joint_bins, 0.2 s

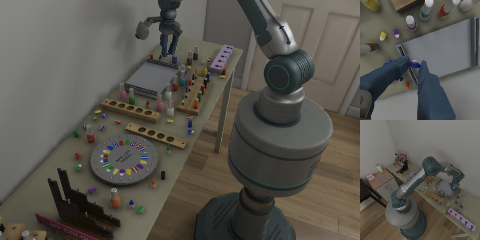R joints 10 45 86 5 49 5, 651 -89 910, 2 6 -100, 31 95 6, 25. Torso joints 189. Base. Camera -248 969 1672, 46 -61 -64, -78 -63 5

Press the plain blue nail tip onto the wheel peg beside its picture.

114 119 149 128 114 161 0 128 128 128 128
